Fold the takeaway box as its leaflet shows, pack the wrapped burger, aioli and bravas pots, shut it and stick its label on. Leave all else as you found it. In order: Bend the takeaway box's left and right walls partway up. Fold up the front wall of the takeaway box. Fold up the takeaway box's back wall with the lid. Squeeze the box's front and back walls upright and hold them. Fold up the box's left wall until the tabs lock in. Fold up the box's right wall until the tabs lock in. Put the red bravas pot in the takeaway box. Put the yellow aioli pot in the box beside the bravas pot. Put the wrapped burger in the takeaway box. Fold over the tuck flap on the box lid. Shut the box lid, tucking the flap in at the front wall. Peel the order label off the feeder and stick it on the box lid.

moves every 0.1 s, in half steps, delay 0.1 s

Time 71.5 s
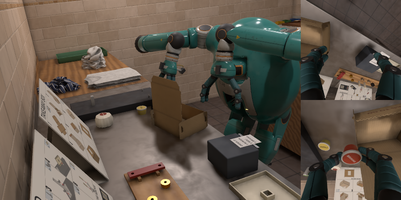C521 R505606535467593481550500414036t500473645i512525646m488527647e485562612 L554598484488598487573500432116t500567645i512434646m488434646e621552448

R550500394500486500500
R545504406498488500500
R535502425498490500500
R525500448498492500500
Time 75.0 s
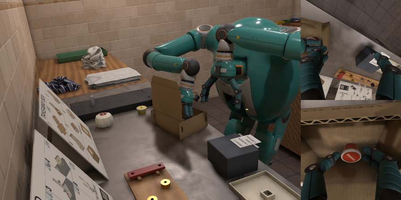C521 R517629508472593475561497421056t500463645i512536647m488536647e494576586 L554598483488598487573500432116t500567645i512434646m488434646e621552448

R510488497462482472500
R511490495461480472500
R511490493461480472500
R511488493464482474500
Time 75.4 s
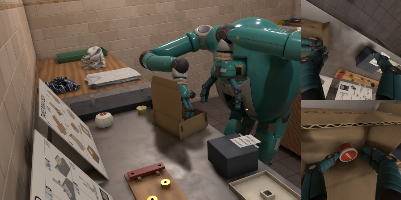C521 R519626506494586449567466434057t500462645i512536647m488536647e489582603 L554598484488598487573500432116t500567645i512434646m488434646e621552448

R509486495470484477500
R502476500485492489500
R493460509508504505500
R490440515524512518500
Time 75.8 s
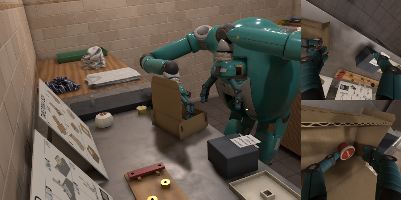C521 R521623505513574434566444450057t500462645i512536647m488536647e488587614 L554598484488598487573500432116t500567645i512434646m488434646e621553448

R486426521532516523500
R486428521532516523500
R488440519528514521500
R491462513521510514500
